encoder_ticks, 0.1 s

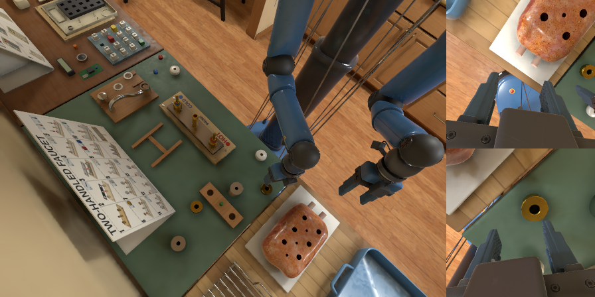R joints -37 12 88 0 -100 -8, 421 46 940, 0 0 -100, 71 -70 0, 58. L joints 5 -9 135 0 -112 6, 393 243 1074, 25 2 -97, 19 -98 3, 58. Torso joints 830. Base. Camera 771 -78 1702, -41 -11 -91, -52 85 13
1621,2184,3044,2047,914,1957,58,2106,1947,3588,2049,774,2117,58,830,0,0,2048

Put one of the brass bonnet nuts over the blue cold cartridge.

1642,2210,3006,2046,928,1937,58,2106,1946,3590,2049,774,2117,58,830,0,0,2048
